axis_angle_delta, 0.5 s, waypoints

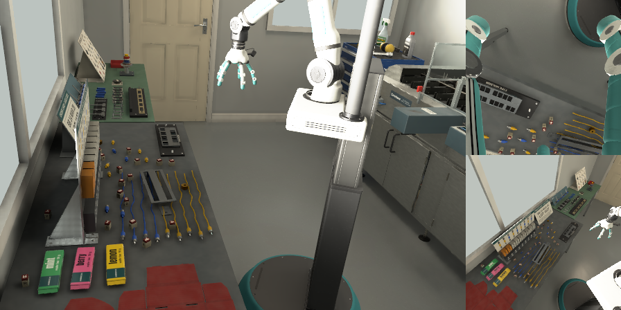R 458 -197 330, 0 0 -100, 1 100 0, 158, tips 0 -90 147, 85 -28 147, 53 73 147, -53 73 147, -85 -28 147. Base. Camera 37 1738 883, 18 -89 -42, -97 -24 8

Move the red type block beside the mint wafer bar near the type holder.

position: -2.6 19.9 1.2; rotation: -0.02 0.00 -1.00 5.8
